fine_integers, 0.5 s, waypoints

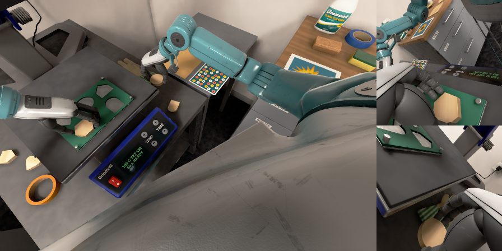R 536 -134 937, 2 2 -100, 73 68 3, 48, tips 15 15 124, 21 78 125, 4 78 125. L 416 138 1002, 1 -2 -100, 12 99 -2, 55, tips 16 -12 124, 21 -82 125, 4 -82 125. Base. Head -30 64. Camera 107 -31 1384, 38 -22 -90, -50 -87 0
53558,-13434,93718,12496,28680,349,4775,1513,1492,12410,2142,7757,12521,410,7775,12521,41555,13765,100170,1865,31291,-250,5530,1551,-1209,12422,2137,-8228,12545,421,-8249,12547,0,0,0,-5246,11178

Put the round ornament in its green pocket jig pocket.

52651,-5588,103111,13000,28512,245,3283,1602,2684,12240,2111,6960,12417,419,7293,12421,41748,15085,102571,1868,31303,-300,6312,1435,-770,12424,2138,-8497,12543,421,-8521,12546,7,1,0,-5247,11173
